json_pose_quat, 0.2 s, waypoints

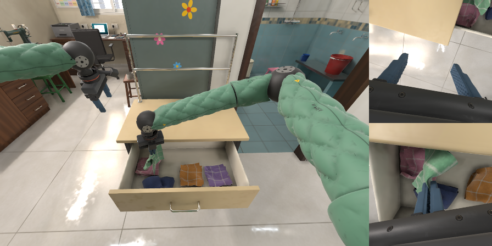R 627 161 782, 9 6 -99, 36 -93 -2, 2. L 709 348 1017, 24 0 -97, -97 -3 -24, 81. Base. Head 0 39. Camera 148 5 1362, 77 0 -64, 0 -100 0
{"right": {"position": [0.627, 0.161, 0.782], "rotation": [0.021, -0.982, -0.181, -0.051], "gripper": 0.002}, "left": {"position": [0.709, 0.348, 1.017], "rotation": [0.084, -0.711, 0.693, -0.086], "gripper": 0.081}, "base": [0.000, 0.000, 0.000], "head": [0.002, 0.680]}

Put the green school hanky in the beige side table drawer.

{"right": {"position": [0.627, 0.158, 0.777], "rotation": [0.020, -0.982, -0.181, -0.051], "gripper": 0.000}, "left": {"rotation": [0.085, -0.711, 0.693, -0.085]}}
